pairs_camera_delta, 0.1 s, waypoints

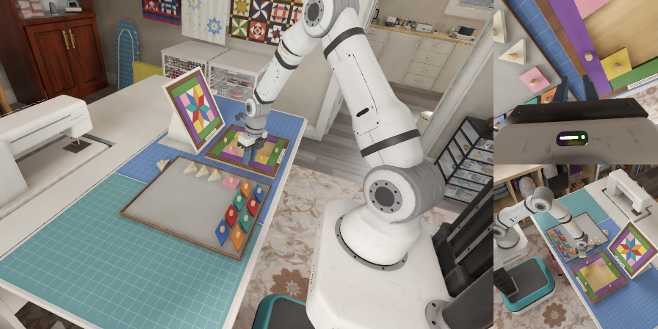R 10 -18 1031, -12 79 60, 69 -37 62, 28. Base. Camera 662, 12 -80 -59

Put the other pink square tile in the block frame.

position x=-58 y=+45 z=-62 rotation rx=-0.2 ry=+0.1 rz=-0.1 | base forward=+0 left=+0 turn_left=+0.0
